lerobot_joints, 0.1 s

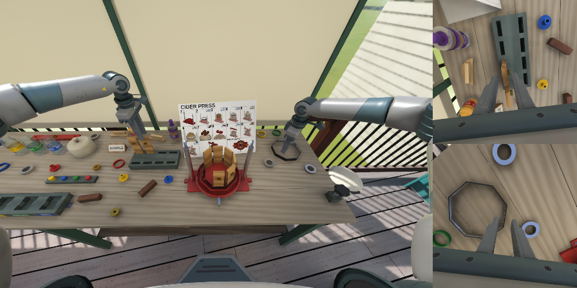R joints 96 48 -118 87 96 -67 -12, 650 -383 81, 0 0 -100, -75 66 0, 28. L joints 97 47 -104 85 -85 82 -53, 675 358 177, 0 0 -100, -100 0 0, 32. Torso joints 738. Base. Head -1 46. Camera 137 -2 664, 69 -1 -72, -2 -100 0
{"right_j1.pos": 96.4, "right_j2.pos": 48.4, "right_j3.pos": -118.3, "right_j4.pos": 87.1, "right_j5.pos": 95.7, "right_j6.pos": -66.7, "right_j7.pos": -12.2, "right_grip.pos": 22, "left_j1.pos": 96.9, "left_j2.pos": 47.2, "left_j3.pos": -103.7, "left_j4.pos": 84.9, "left_j5.pos": -84.7, "left_j6.pos": 81.7, "left_j7.pos": -53.3, "left_grip.pos": 25, "t1.pos": 738.3, "forward.pos": 0.0, "left.pos": 0.0, "turn_left.pos": 0.0, "pan.pos": -1.1, "tilt.pos": 46.0}

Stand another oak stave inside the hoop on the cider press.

{"right_j1.pos": 96.4, "right_j2.pos": 48.4, "right_j3.pos": -118.3, "right_j4.pos": 87.1, "right_j5.pos": 95.7, "right_j6.pos": -66.7, "right_j7.pos": -12.2, "right_grip.pos": 22, "left_j1.pos": 94.6, "left_j2.pos": 47.0, "left_j3.pos": -104.0, "left_j4.pos": 84.6, "left_j5.pos": -86.0, "left_j6.pos": 79.5, "left_j7.pos": -53.7, "left_grip.pos": 25, "t1.pos": 738.3, "forward.pos": 0.0, "left.pos": 0.0, "turn_left.pos": 0.0, "pan.pos": -1.1, "tilt.pos": 46.0}
